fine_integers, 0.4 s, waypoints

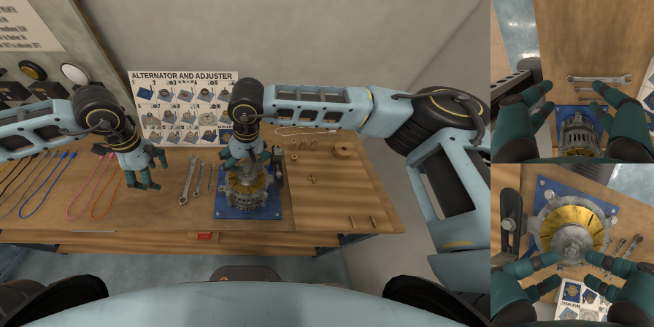R 418 2 161, 5 2 -100, -32 95 0, 30, tips 19 -23 109, 19 23 109, -19 23 109, -19 -23 109. L 379 260 163, 0 0 -100, 100 0 0, 55, tips 19 35 132, 19 -36 131, -19 -35 131, -19 35 131. Base. Head 0 54. Camera 127 2 576, 58 0 -81, 0 -100 0
41758,213,16068,-5012,30486,130,2956,1863,-2298,10904,1857,2278,10899,-1857,2299,10873,-1857,-2291,10921,37930,25983,16335,22228,22141,39,5483,1870,3548,13153,1857,-3555,13131,-1857,-3525,13107,-1857,3464,13113,0,0,0,15,9498

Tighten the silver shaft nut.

41621,253,17382,-4854,29637,299,3027,1863,-2318,10937,1857,2270,10910,-1857,2330,10860,-1857,-2304,10916,37923,25949,16341,22225,22147,4,5459,1870,3608,13143,1857,-3548,13145,-1857,-3513,13134,-1857,3434,13124,-2,-72,-1,-1,9497
